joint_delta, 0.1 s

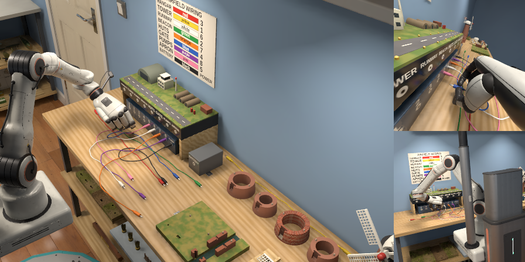R joints -39 27 102 -77 93 131, 592 199 36, 37 -20 -91, -1 -98 21, 0, tips 25 52 155, 26 77 157, 9 64 90, -14 61 80, -31 59 72. Torso joints 408. Base. Camera -134 -1266 1181, 48 65 -59, 80 -60 0

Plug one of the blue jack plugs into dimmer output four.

R506512478501511481501t500504498i501496498m500500500r500500500l501499500 B500500500
